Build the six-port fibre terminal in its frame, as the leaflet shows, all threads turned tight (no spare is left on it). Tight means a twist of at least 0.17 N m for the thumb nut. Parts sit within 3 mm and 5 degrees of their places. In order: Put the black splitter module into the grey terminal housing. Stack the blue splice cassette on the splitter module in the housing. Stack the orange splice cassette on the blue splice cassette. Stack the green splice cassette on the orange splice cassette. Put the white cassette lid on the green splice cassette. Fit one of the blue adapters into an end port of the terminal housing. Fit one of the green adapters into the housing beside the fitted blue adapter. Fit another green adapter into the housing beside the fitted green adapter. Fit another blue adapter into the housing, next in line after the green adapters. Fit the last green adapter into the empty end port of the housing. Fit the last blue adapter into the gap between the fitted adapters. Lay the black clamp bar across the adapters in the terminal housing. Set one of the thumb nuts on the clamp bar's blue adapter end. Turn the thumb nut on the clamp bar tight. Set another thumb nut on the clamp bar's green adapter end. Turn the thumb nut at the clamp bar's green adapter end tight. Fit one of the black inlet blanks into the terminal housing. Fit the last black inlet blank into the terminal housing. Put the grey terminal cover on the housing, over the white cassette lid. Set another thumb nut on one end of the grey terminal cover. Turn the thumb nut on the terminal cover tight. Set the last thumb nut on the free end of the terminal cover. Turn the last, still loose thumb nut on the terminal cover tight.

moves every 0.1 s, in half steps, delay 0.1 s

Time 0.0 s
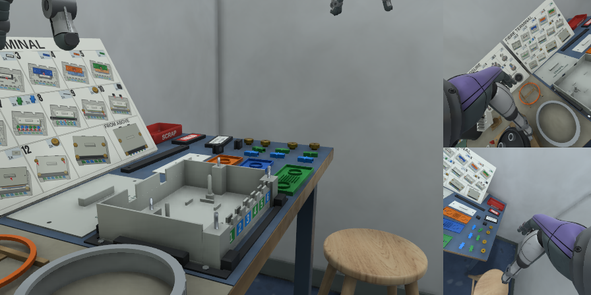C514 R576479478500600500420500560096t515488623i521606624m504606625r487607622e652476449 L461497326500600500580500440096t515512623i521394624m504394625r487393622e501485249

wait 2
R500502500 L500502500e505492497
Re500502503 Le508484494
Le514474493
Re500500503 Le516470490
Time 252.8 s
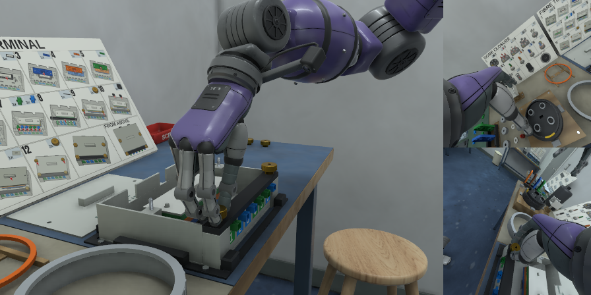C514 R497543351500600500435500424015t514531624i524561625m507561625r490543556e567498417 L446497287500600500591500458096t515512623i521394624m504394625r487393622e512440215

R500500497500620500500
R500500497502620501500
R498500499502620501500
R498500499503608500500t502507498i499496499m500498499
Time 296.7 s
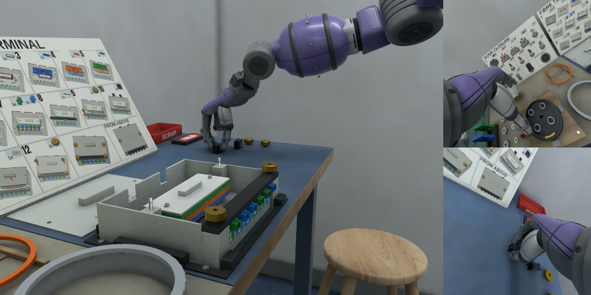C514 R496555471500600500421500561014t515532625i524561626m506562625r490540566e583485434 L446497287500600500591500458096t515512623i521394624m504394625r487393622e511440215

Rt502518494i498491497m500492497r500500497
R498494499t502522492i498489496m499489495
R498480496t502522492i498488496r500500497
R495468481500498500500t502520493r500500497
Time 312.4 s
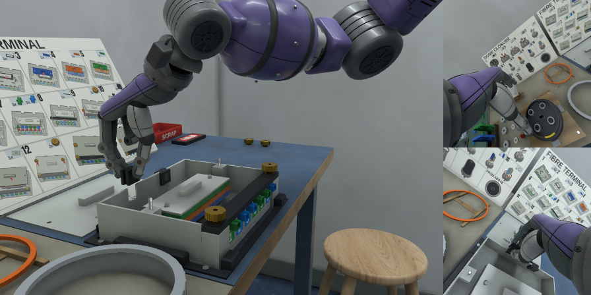C514 R466541380499600501409499541009t515535624i523559625m506559625r490543555e554498409 L446497287500600500591500458096t515512623i521394624m504394625r487393622e511440215

R500508500m500493497
R500508500t501512496i499494498
R500508500t501511496m500494497
R500510500t501510497i499495499
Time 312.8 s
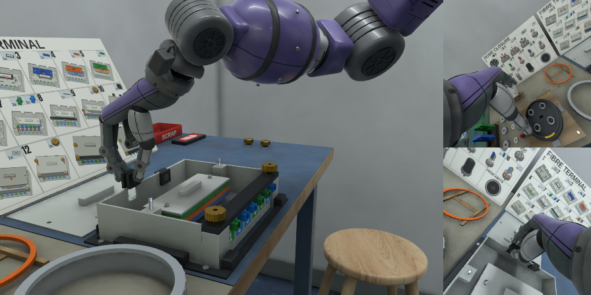C514 R466542380499600501409498541009t515535624i523559625m506559625r490543555e555498408 L446497287500600500591500458096t515512623i521394624m504394625r487393622e511440215

R500512500m500495498
R500512500
R500512500t500509497
R500512500t500508498i500496498m500496498
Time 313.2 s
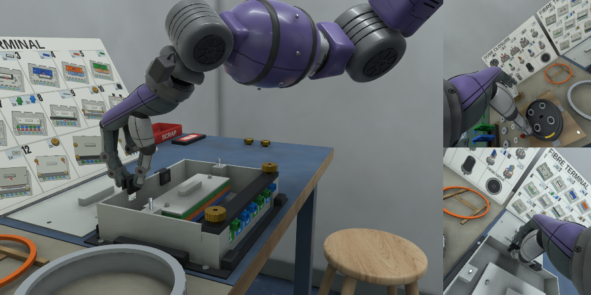C514 R466544380499600501409498541010t515534624i523559625m506559625r490543555e555499408 L446497287500600500591500458096t515512623i521394624m504394625r487393622e511440215

R500510500t500507498
R500508500i500497499
R500508500t500509497
R500506500t500510497i499496499
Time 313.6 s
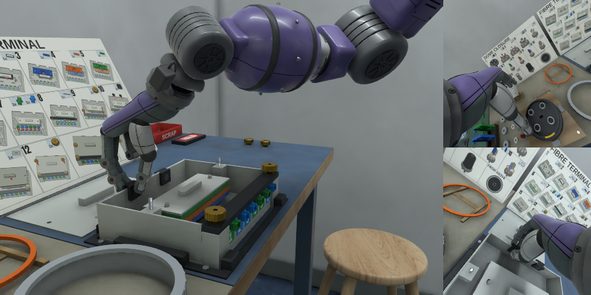C514 R466546380499600501409498541010t515534624i524559625m506559625r490543555e556499407 L446497287500600500591500458096t515512623i521394624m504394625r487393622e511440215

R500506500m499495498
hold
hold
Rt501510497
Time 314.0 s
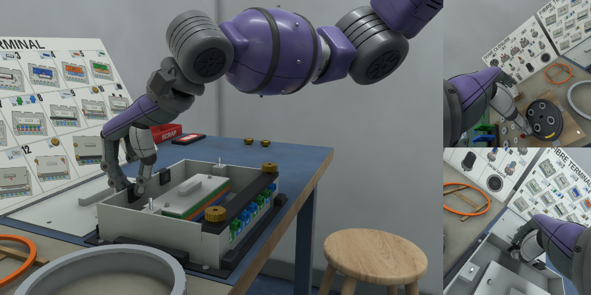C514 R466547380499600501409498541010t514534624i523559625m506559625r490543555e556500407 L446497287500600500591500458096t515512623i521394624m504394625r487393622e511440215

Ri500495498m500494498
hold
hold
Rt500506498i499497499m500497498
Rt500501500i499500500m500499500
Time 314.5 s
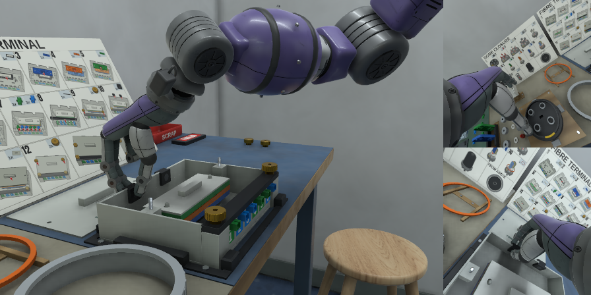C514 R466547380499600501409498541010t515534624i524559625m506559625r490543555e556500407 L446497287500600500591500458096t515512623i521394624m504394625r487393622e511440215

Rt500499500i500501500m500501500
R500500500t500499500i500502500m500502500
Rt500498500i500502500m500502500
Rt500498500i500503500m500503500
R500500500t500497500m500504500r500500501
Ri500503500r500498505
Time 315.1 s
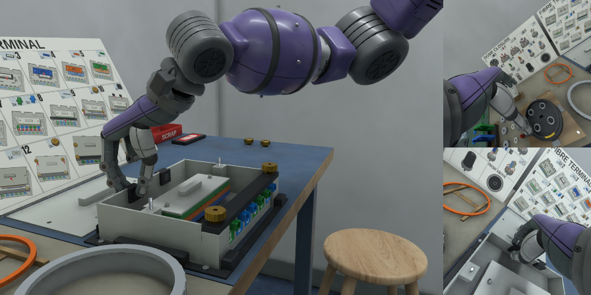C514 R466548380499600501409498541016t514531624i524562625m506562625r490543555e556500407 L446497287500600500591500458096t515512623i521394624m504394625r487393622e511440215

Rt501498500r500499505
Rr500499505
Rr500499505
R500498500r500499505
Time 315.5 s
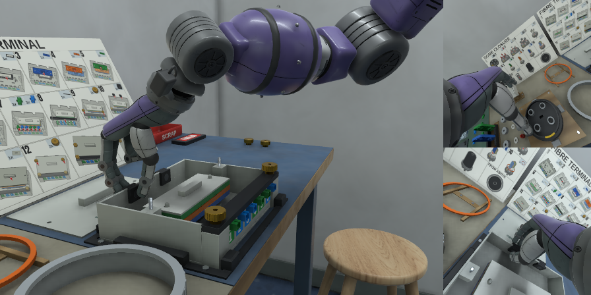C514 R466548380499600501409498541021t515529624i524565625m506565625r490542561e556500407 L446497287500600500591500458096t515512623i521394624m504394625r487393622e511440215

R500492500
R500476500
R491462508t500499500i500501500m500501500
R470452527500502500500
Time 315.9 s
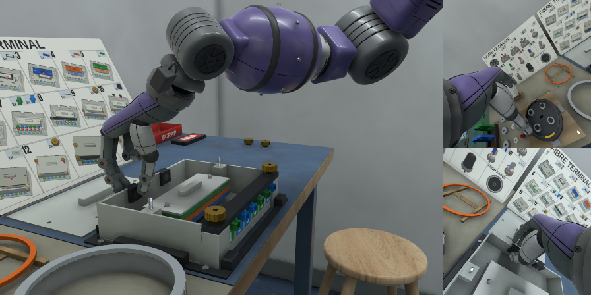C514 R466546380499600501409498541021t515529624i524565625m506565625r490541566e556499407 L446497287500600500591500458096t515512623i521394624m504394625r487393622e511440215

R449458549
R432480564498502499500e457462509
R429510568498502499500
R434536562498504499500
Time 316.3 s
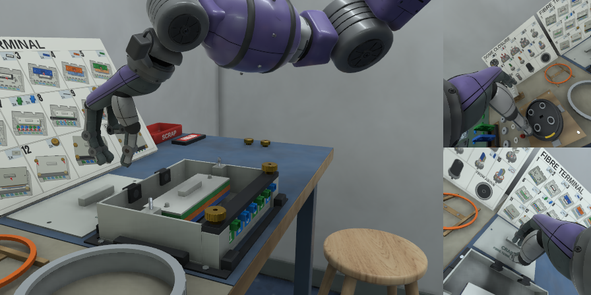C514 R457538389499600501409499542023t515528624i524566625m506566625r490541566e549494409 L446497287500600500591500458096t515512623i521394624m504394625r487393622e511440215

R452554546
R475556524
R495544506
R501526498
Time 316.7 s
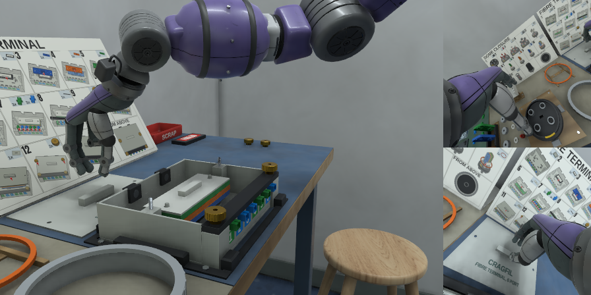C514 R447547399500600500410500544023t515528624i524566625m506566625r490541566e542490405 L446497287500600500591500458096t515512623i521394624m504394625r487393622e511440215

hold
hold
hold
R502500501
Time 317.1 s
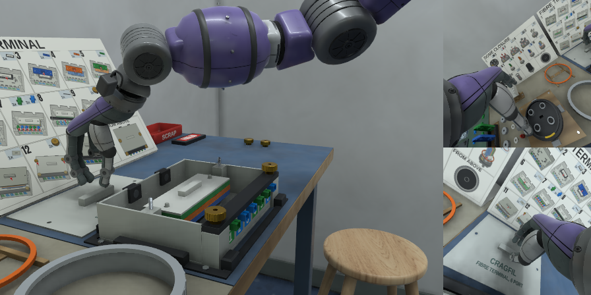C514 R447550398500600500410500544023t515528624i524566625m506566625r490541566e542491404 L446497287500600500591500458096t515512623i521394624m504394625r487393622e512440215

hold
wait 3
R500502500
R501506498
R501510498
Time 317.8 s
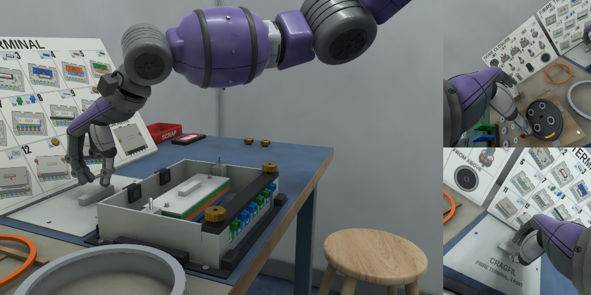C514 R447550399500600500410500544023t515528624i524566625m506566625r490541566e543491404 L446497287500600500591500458096t515512623i521394624m504394625r487393622e512440215

R500512500
R500512500
R500512500
R500512500
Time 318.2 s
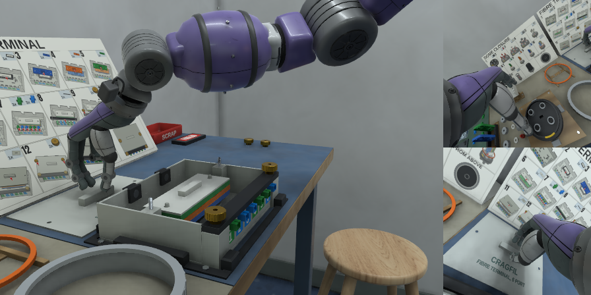C514 R447552398500600500410500544023t515528624i524566625m506566625r490541566e543492403 L446497287500600500591500458096t515512623i521394624m504394625r487393622e512440215

R500512500
R500512500
R500510500
hold
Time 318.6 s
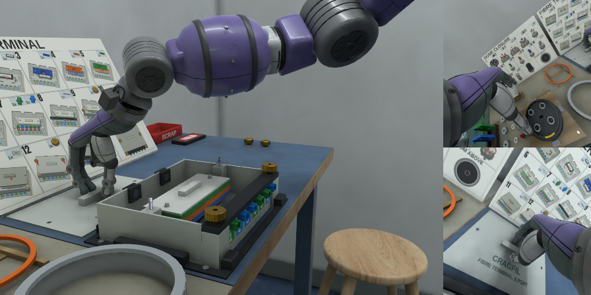C514 R447555399500600500410500544023t515528624i524566625m506566625r490541566e542492402 L446497287500600500591500458096t515512623i521394624m504394625r487393622e511440215

hold
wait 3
Rt500504500i500497500m500496500
Rm500495500
Rt500504500i500497500m500495500
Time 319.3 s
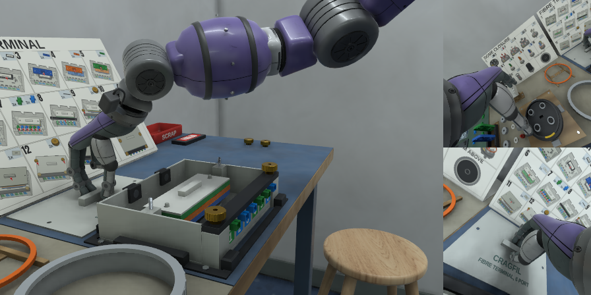C514 R447556398500600500410500544019t515530624i524564625m506564625r490541566e542492402 L446497287500600500591500458096t515512623i521394624m504394625r487393622e511440215

Rt500503500i500497500m500495500
Rt500503500i500497500
Rt500503500i500497500m500499500
Rt500503499i499500500m500498499
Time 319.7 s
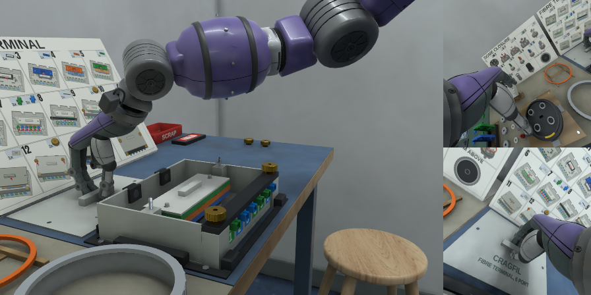C514 R447555398500600500410500544012t515533624i524560625m506560626r490541566e542492402 L446497287500600500591500458096t515512623i521394624m504394625r487393622e511440215

Rt501515495i499495498m500492496r500500498
Rt503525490i498489496m499487494r500500497
Rt503525489m499486493
R500494500i499489496m499486493r500500497
R500480500t502523490r500500497
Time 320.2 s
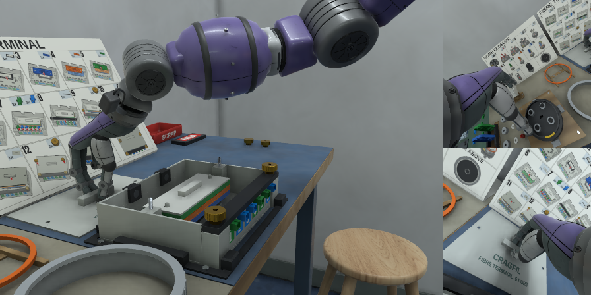C514 R447556398500600500410500543008t515536624i523559625m506559625r490541563e542493402 L446497287500600500591500458096t515512623i521394624m504394625r487393622e511440215

R500456500t502522491m499487494
R503428500t502521492i498490497r500501497e502482530
R514412496t502520493i498491497m499488495e510482539
R537410484t501519493m500489495r500501497
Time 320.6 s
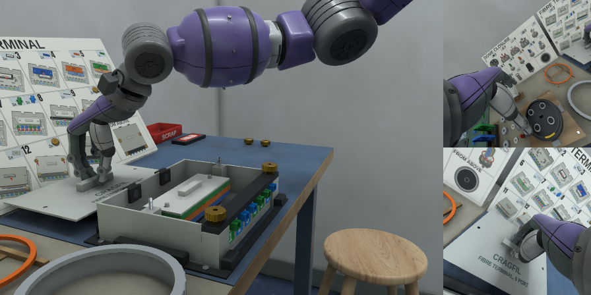C514 R447547398500600500410500544008t516535623i524559625m506559625r490541560e543491405 L446497287500600500591500458096t515512623i521394624m504394625r487393622e512440215

R565426471498498499500t501518493i499492497m500490495
R589450461t501516494i499493497r500501498
R604476456500498497500t501515495i499494498m500491496
R608494454e563524524
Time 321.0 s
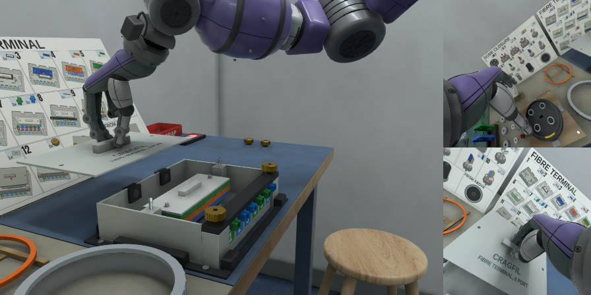C514 R459532393499600500410499543009t516535624i523559625m506558625r490542556e551492413 L446497287500600500591500458096t515512623i521394624m504394625r487393622e511440215

R605504454e564522519
R597514458m499491496e560520513
R583522465
R552530478500498497500
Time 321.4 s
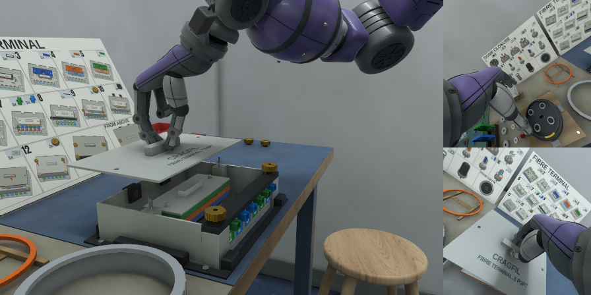C514 R480532385499600500409499542009t516535624i523559625m507558625r490543556e564496417 L446497287500600500591500458096t515512623i521394624m504394625r487393622e512440215

R522528489
R505518497t500514495m499492496
hold
hold
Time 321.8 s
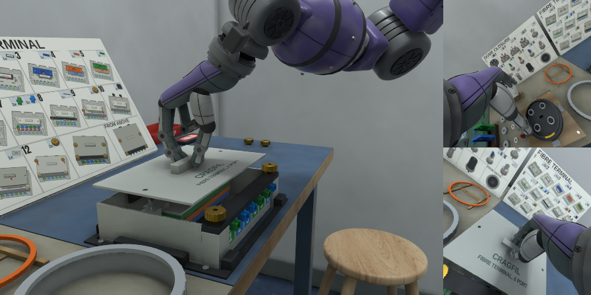C514 R487537382500600500409500542009t516535624i523559625m507558625r490543556e569499417 L446497287500600500591500458096t515512623i521394624m504394625r487393622e511440215

Rt500515495m499491496
hold
hold
hold
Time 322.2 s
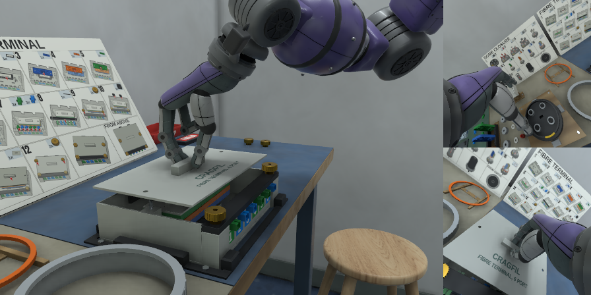C514 R487537382501600500409500541009t516535624i523559625m506558625r490543556e569499417 L446497287500600500591500458096t515512623i521394624m504394625r487393622e512440215

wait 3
R502500501499496502500
R502502501499494502500
R502502501500492500500
R500504500502494501500
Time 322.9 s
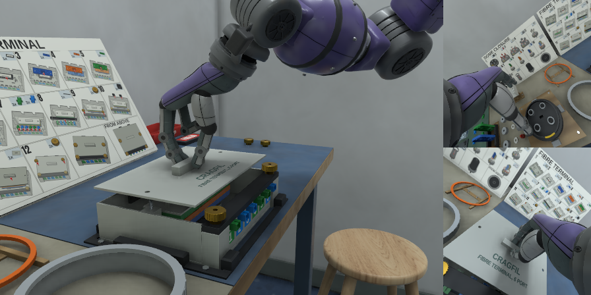C514 R487538382500600500408500539009t516535624i523559625m506558625r490543556e570498418 L446497287500600500591500458096t515512623i521394624m504394625r487393622e511440215

R500504500502496501500
R500506500
R500506500t499516494
R500508500
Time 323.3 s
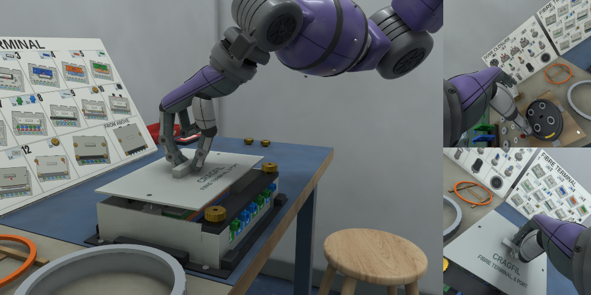C514 R487539382500600500407499537009t516535624i523559625m506558625r490543556e571498418 L446497287500600500591500458096t515512623i521394624m504394625r487393622e511440215

R500508500
R500510500
R500512500
R500512500
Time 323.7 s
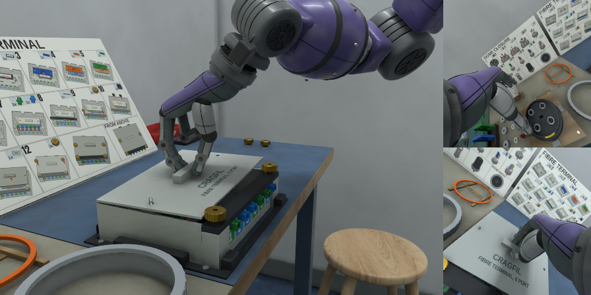C514 R487540382500600500407499537009t515535624i523559625m506558625r490543556e571499418 L446497287500600500591500458096t515512623i521394624m504394625r487393622e511440215

R500500500
Rt500517494i499493497
hold
hold
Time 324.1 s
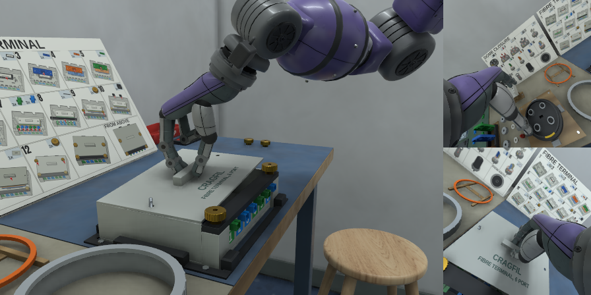C514 R487541382500600501407499537009t515535624i523559625m506558625r490543556e571499418 L446497287500600500591500458096t515512623i521394624m504394625r487393622e511440215

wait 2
Rt500518493i499492497m500490495
R502502501t500519492
R502504501
R500506500t500520492i499491497
R500508500t501522492m499489495
R500510500t501523491i498490496
R500500500t501522492i498491497
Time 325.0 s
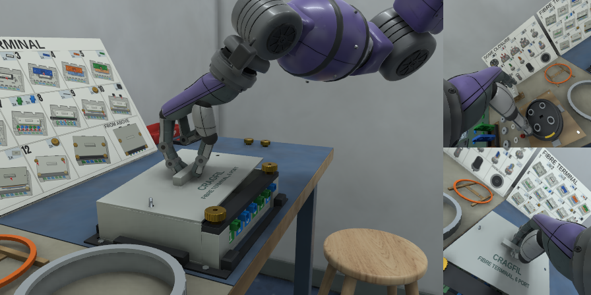C514 R487541382499600501407499537008t515535623i524559624m507558624r490543556e571499418 L447497287500600500591500458096t515512623i521394624m504394625r487393622e512440215

hold
hold
hold
hold
hold
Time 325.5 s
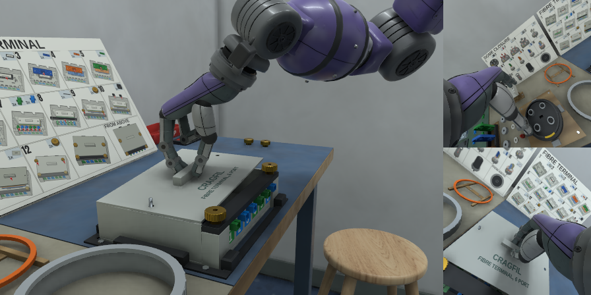C514 R487541382499600500407499537009t515535624i523559625m506558625r490543556e571499418 L446497287500600500591500458096t515512623i521394624m504394625r487393622e511440215

Rt500520493m499490496
R502502501t500519493i499492497
R502506501t500518493m499491496
R500508500t500517494i499493497
R500510500t500516494
R502512501t500518493
R500500500500500500500t501519492i499492497m500490496
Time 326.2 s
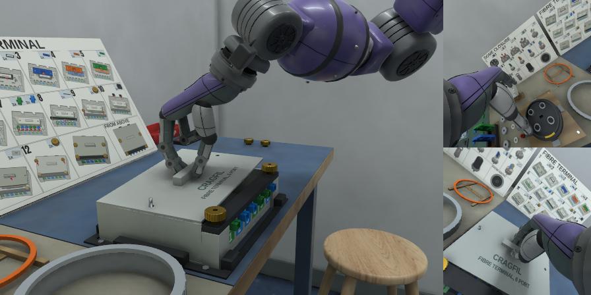C514 R487541382499600500407499537009t515535624i523559624m506558625r490543556e571499417 L447497287500600500591500458096t515512623i521394624m504394625r487393622e512440215

Rt501521492i499491497
hold
Rm499489495
hold
hold
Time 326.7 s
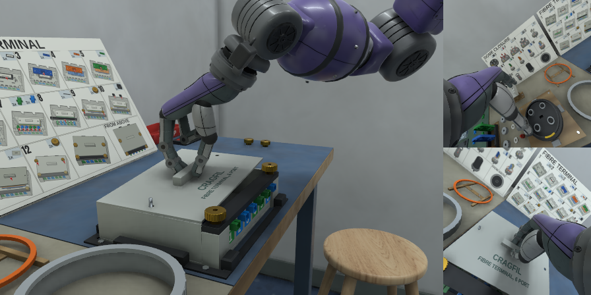C514 R487541382499600501407499537009t515535624i523559624m507558625r490543556e571499417 L446497287500600500591500458096t515512623i521394624m504394625r487393622e511440215

R500500500
R502494501498500499500
R502488501
R500482500
R500484500t501520493m499490496
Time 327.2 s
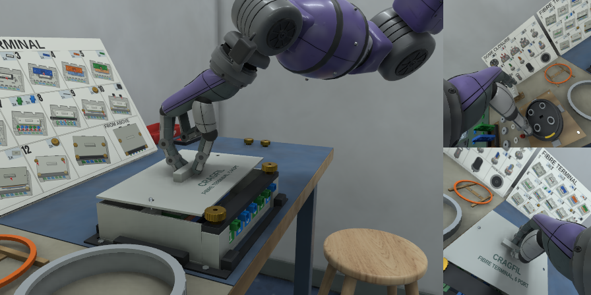C514 R487539382500600500407500537009t515535624i523559624m507558625r490543556e571499418 L446497287500600500591500458096t515512623i521394624m504394625r487393622e511440215

R500490500
hold
R500498500t501518493i499492497
Rt500517494i499493498
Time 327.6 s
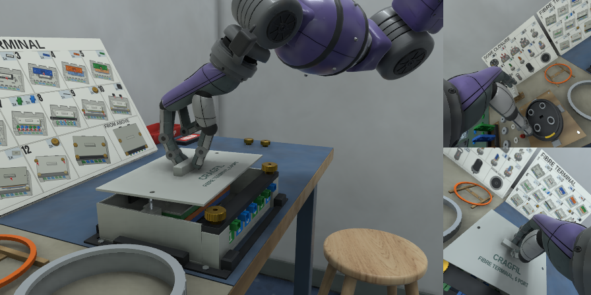C514 R487538382500600500407500537009t515535624i523559624m506559625r490543556e571499418 L446497287500600500591500458096t515512623i521394624m504394625r487393622e511440215

Rt500516494m499491496
hold
Rt500515495i499493498
Rt500514495
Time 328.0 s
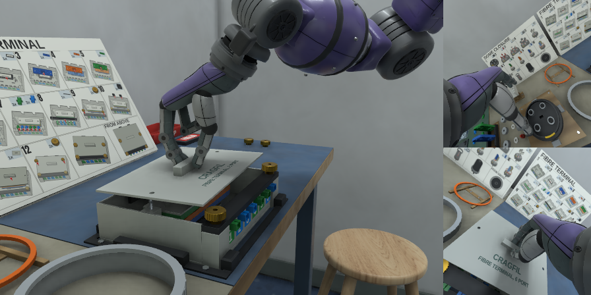C514 R487537382500600500407500537009t515535624i523559625m506559626r490543556e571499418 L446497287500600500591500458096t515512623i521394624m504394625r487393622e511440215

hold
Rt500513495i499494497m500492496
Rt500513496i499495498
R500502500499502502500m500492497
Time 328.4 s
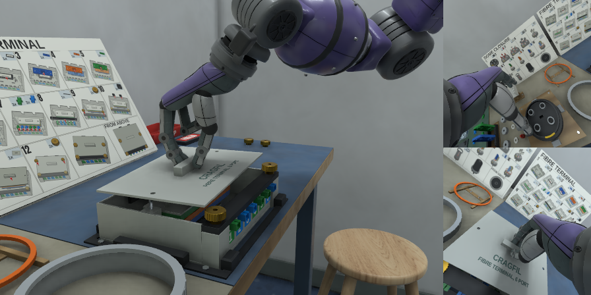C514 R487537382500600500407500537009t515535624i523559624m506559625r490543556e571499418 L446497287500600500591500458096t515512623i521394624m504394625r487393622e511440215

R500502500500504503500t501517494i499493498m499491496
R500502500500504503500t501518494
R501502498499504502500i499492497m499489495
R501504498499502502500t501517494m500490496
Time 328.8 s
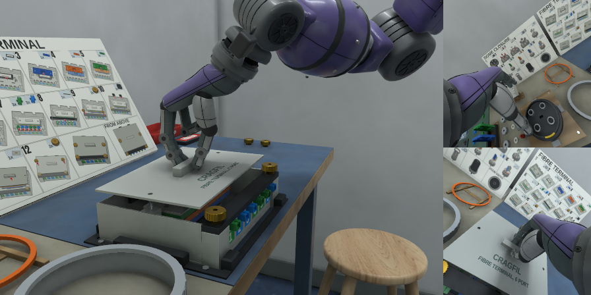C514 R487538382498600500408498539009t515535624i523559625m506559625r490543556e571499418 L446497287500600500591500458096t515512623i521394624m504394625r487393622e512440215

R500506500
R500506500t501515495i499493498m500491496
R500506500i499494498
R500508500t500514495
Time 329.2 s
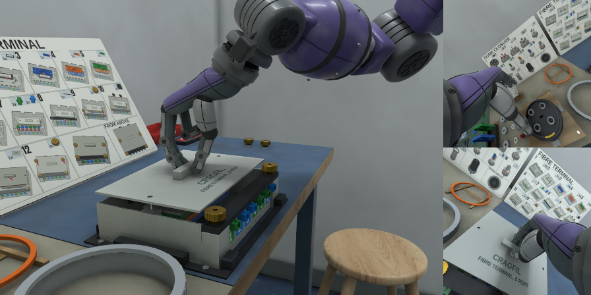C514 R487539382498600499408498539009t515535624i524559625m506559626r490543556e572500417 L446497287500600500591500458096t515512623i521394624m504394625r487393622e511440215

R500510500m499492496
R500512500t500513496i499494498
R500512500
R500510500m500492497
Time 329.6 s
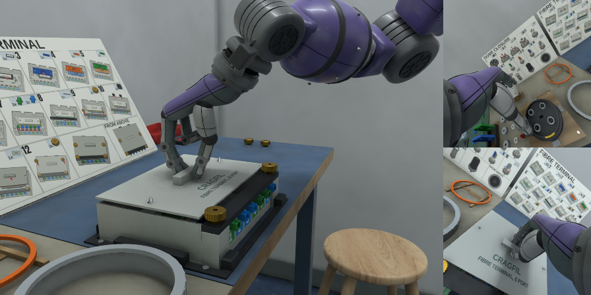C514 R487541382498600499408498539009t515534624i523559625m506558625r490543556e572500417 L446497287500600500591500458096t515512623i521394624m504394625r487393622e511440215

R500506500
R501506498
hold
R500504500t500513496i499495499
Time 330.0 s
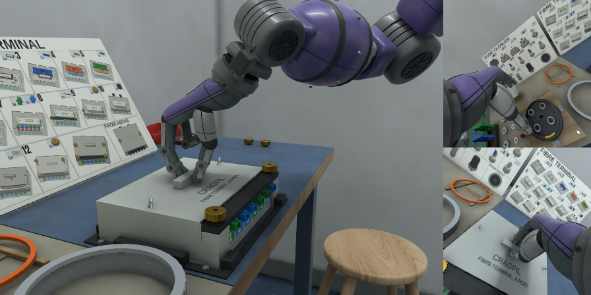C514 R487543382497600499408498539009t515534624i523559625m506558626r490543556e573500417 L446497287500600500591500458096t515512623i521394624m504394625r487393622e512440215

Rt500512496m500493497
R500500500
Ri499496498
hold
Rt500512496
R500500500
hold
Rt500509497i500496499m499495498
Rt500504499i500499500m500498499
Rt500499500i500501500m500501500
Rt500499500
Rt500498500i500502500m500502500
Rt500498500i500503500m500502500
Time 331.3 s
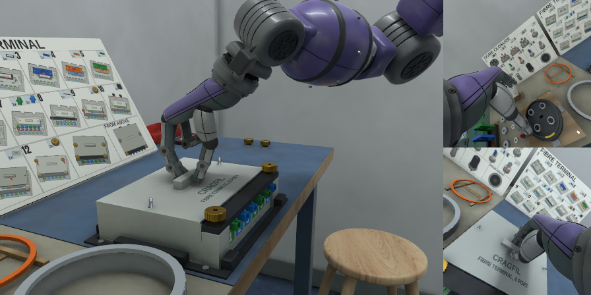C514 R487542382498600499408498539013t515532624i523560625m507560626r490543556e573500416 L446497287500600500591500458096t515512623i521394624m504394625r487393622e512440215

Rt500496500i500505500m500505500r500500501
Ri500503500m500506499r500499505
Rm500504499r500497506
Rr500498507
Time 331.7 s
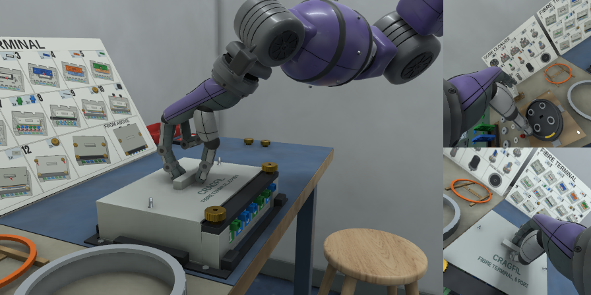C514 R487542382498600499408498539022t515529624i523565625m507565625r490542559e573500416 L446497287500600500591500458096t515512623i521394624m504394625r487393622e511440215

Ri500501500r500499505
R500498500
R500496500m499500500r500500502
R500480500
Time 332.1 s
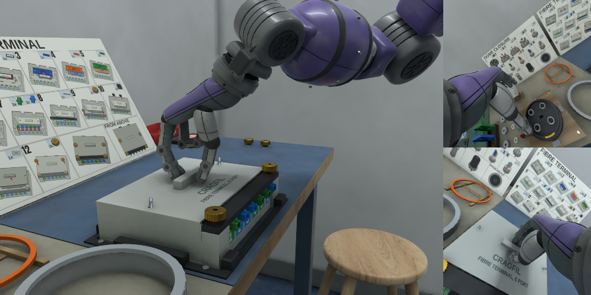C514 R487542382498600499408498539023t515528624i523566625m507566625r490540565e573500416 L446497287500600500591500458096t515512623i521394624m504394625r487393622e511440215

R503462505500502500500t500497500i501503500m500503500
R514456537500510500500
R527462574500520500500t500497500
R537480600501528498500
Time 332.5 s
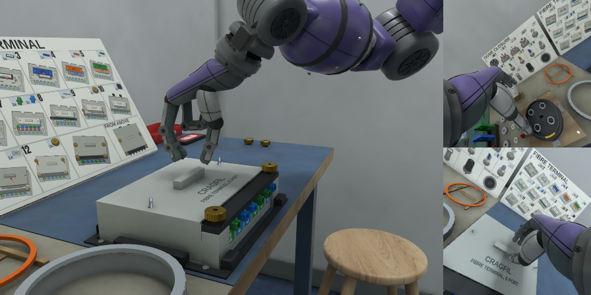C514 R489535386497600500410498543028t515526624i524568625m507569625r490540566e573499418 L446497287500600500591500458096t515512623i521394624m504394625r487393622e511440215

R542498610500530497500e555470543
R542510612500532497500e557468541
R541514611500532500500e556470536
R541516611500532500500e554472529
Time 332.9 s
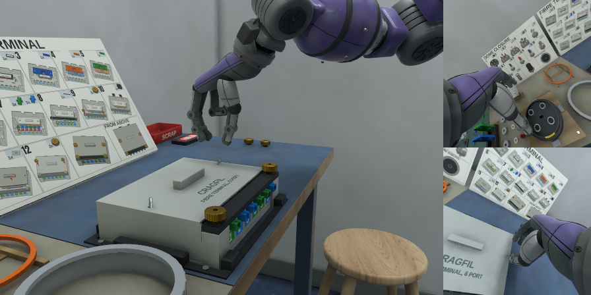C514 R497535408498600500421499562029t515525624i524569625m507569625r490540566e584493427 L446497287500600500591500458096t515512623i521394624m504394625r487393622e512440215

R542516612501532498500e551470526
R542514612501530498500
R542516612501530498500
R542514610500532500500
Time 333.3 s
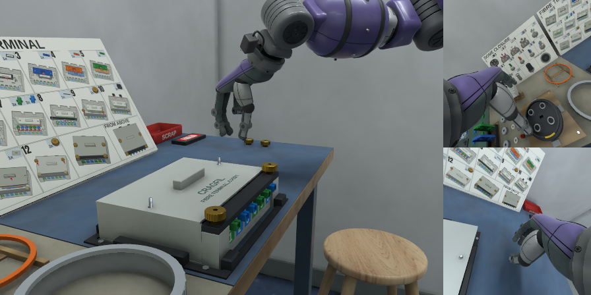C514 R505538431499600500437499577029t515525624i524569625m507569625r490540566e594487432 L446497287500600500591500458096t515512623i521394624m504394625r487393622e512440215

R542514610500532500500
R542514610500530500500e521474515
R541514611501530498500e517476514
R541514614501532498500e510480510
